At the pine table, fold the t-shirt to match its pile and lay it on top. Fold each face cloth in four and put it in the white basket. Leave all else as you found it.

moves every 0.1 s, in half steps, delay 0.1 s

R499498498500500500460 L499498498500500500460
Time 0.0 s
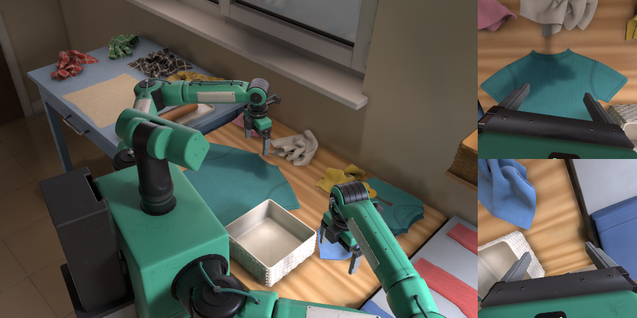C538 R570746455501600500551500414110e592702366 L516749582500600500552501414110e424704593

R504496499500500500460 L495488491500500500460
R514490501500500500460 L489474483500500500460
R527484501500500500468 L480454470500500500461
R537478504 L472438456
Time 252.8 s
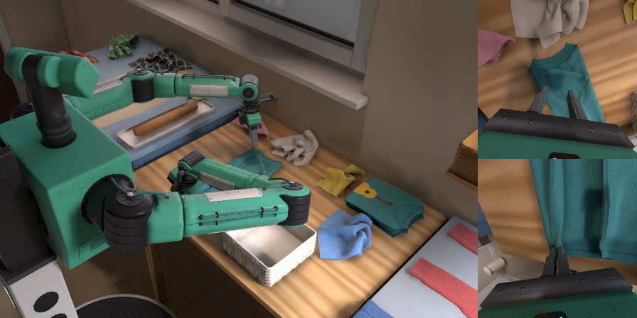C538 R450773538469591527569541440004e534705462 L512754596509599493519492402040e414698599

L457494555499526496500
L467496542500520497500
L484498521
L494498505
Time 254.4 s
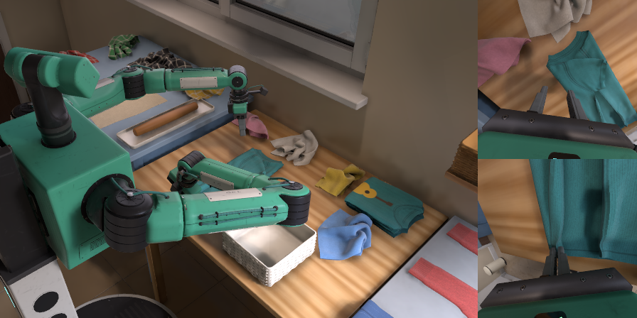C538 R450773538469591526569541440004e534705462 L504753608510599490498490401040e406699604

R499498498492500491500
R499500498487500484500
R499502498485500481500
R499500498484500480500
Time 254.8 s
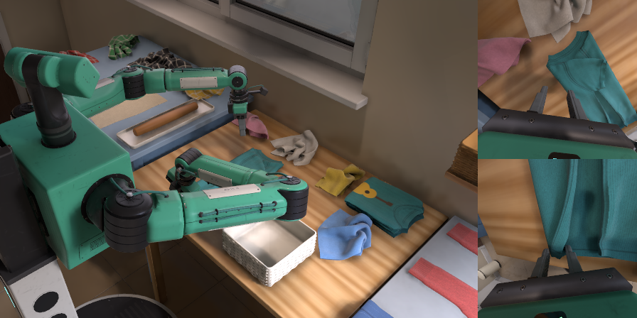C538 R450773538474594522571534438032e532703467 L504753608510599490498490401040e406699604

R500500497482500478500
R500500497482500478500
R502502496484500480500
R508504491485500481500
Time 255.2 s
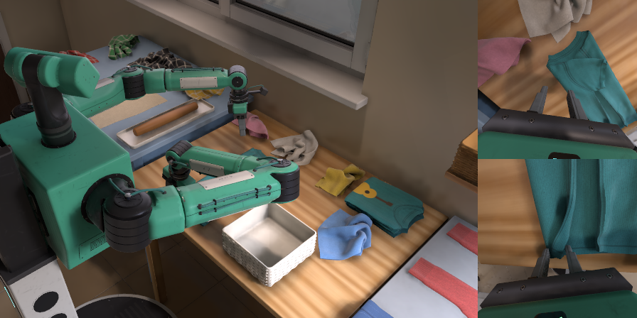C538 R450774538489599510575515435032e528698478 L504753608510599490498490401040e406699604

R517506486486500483500
R519504479
R521500478
R521496478500500500500
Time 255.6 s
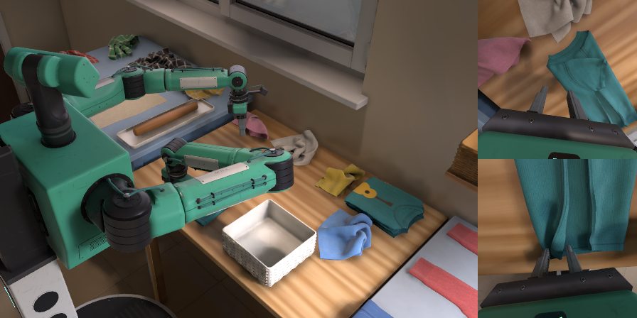C538 R453775535499600500575501434032e525695483 L504753609510599490498490401040e406699604

R519496479
R516494485
R512488490
R508470494e507472492
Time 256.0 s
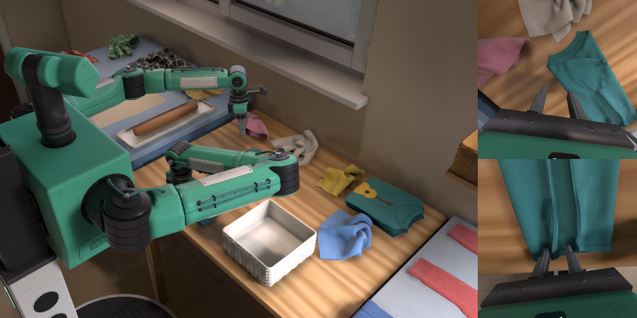C538 R457774532499600500575501434032e528694478 L504753608510599490498490401040e405699604

R506452498e505466493
R507448499500504500500
R510456500500510500500
R516466500500518500500
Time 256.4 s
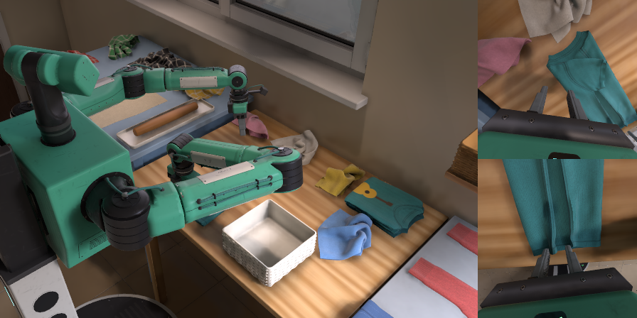C538 R459766531499600501575501434032e529688476 L504753609510599490498490401040e405698604

R521468506500524500500
R528472509498526501500
R532474510500526503500
R539476513501526502500
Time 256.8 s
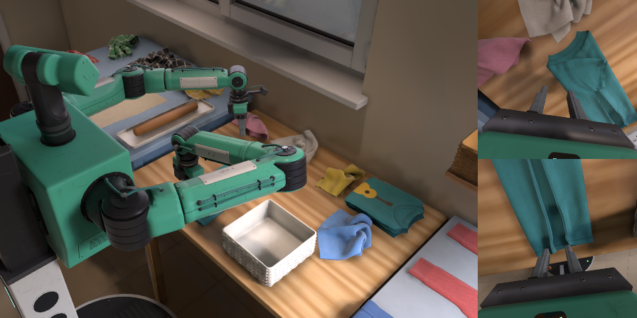C538 R463759532499600500563501423032e531685473 L504753608510599490498490401040e406698604

R547476516501528502500
R553476521500528500500
R560478523500526500500
R564480525501526502500
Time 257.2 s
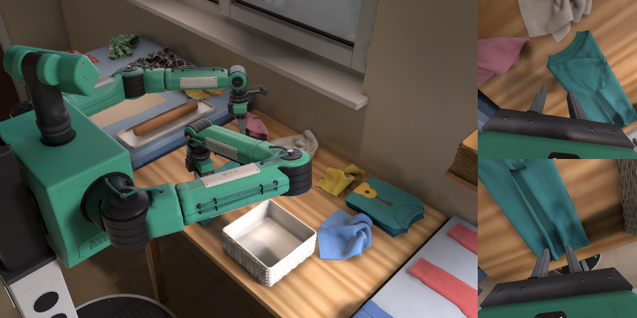C538 R473755536498600501547502412032e534683467 L504753608510599490498490401040e405698604

R570482526501528502500
R576484531501528502500
R581484533500526500500e504490486
R586486536500526500500 Le506502498
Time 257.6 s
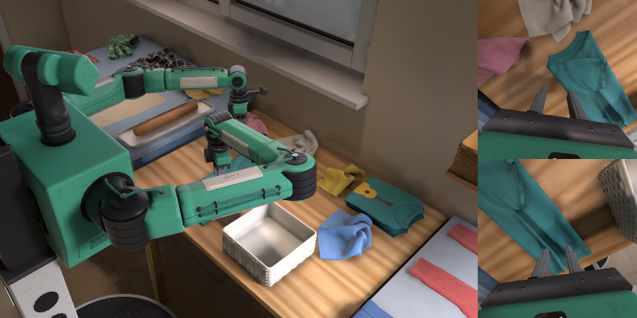C538 R487751542496600502529503404032e536682462 L504753608510599490498490401040e405698604

R590488538500526500500
R597490540503526500500
R597494540503526500500
R585496534500522500500
